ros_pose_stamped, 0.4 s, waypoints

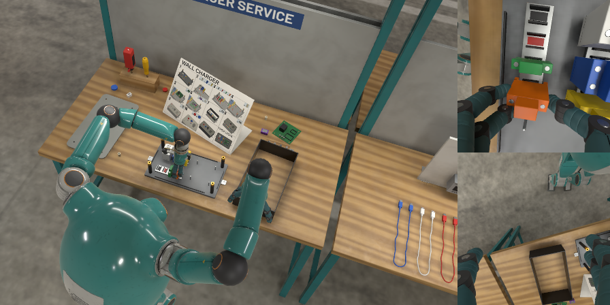R 284 -339 414, 0 0 -100, 0 100 0, 126, tips 0 -75 146, 12 74 147, -12 74 147. L 456 84 51, -5 1 -100, 95 32 -5, 30, tips 0 22 143, 12 -35 146, -12 -15 144. Base. Camera -414 -576 1737, 52 26 -81, 54 -84 8
right_pose: {position: {x: 0.2842, y: -0.3389, z: 0.4136}, orientation: {x: -0.001, y: 1.000, z: 0.000, w: 0.001}}
right_gripper: {position: 0.1261}
right_thumb: {thumb_x: 0.0000, thumb_y: -0.0749, thumb_z: 0.1456}
right_index: {index_x: 0.0115, index_y: 0.0736, index_z: 0.1467}
right_middle: {middle_x: -0.0115, middle_y: 0.0736, middle_z: 0.1467}
left_pose: {position: {x: 0.4562, y: 0.0842, z: 0.0514}, orientation: {x: -0.582, y: -0.813, z: 0.012, w: 0.022}}
left_gripper: {position: 0.0300}
left_thumb: {thumb_x: 0.0000, thumb_y: 0.0224, thumb_z: 0.1429}
left_index: {index_x: 0.0115, index_y: -0.0348, index_z: 0.1455}
left_middle: {middle_x: -0.0115, middle_y: -0.0146, middle_z: 0.1439}
base: {forward: 0.0000, left: 0.0000, turn_left: 0.000}

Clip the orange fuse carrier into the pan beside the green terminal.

right_pose: {position: {x: 0.2853, y: -0.3381, z: 0.4144}, orientation: {x: -0.001, y: 1.000, z: -0.001, w: 0.001}}
left_pose: {position: {x: 0.4540, y: 0.0885, z: 0.0352}, orientation: {x: -0.583, y: -0.812, z: 0.012, w: 0.025}}
left_gripper: {position: 0.0111}
left_thumb: {thumb_x: 0.0000, thumb_y: -0.0033, thumb_z: 0.1319}
left_index: {index_x: 0.0115, index_y: -0.0020, index_z: 0.1375}
left_middle: {middle_x: -0.0115, middle_y: -0.0023, middle_z: 0.1384}
base: {forward: -0.0002, left: 0.0000, turn_left: 0.000}
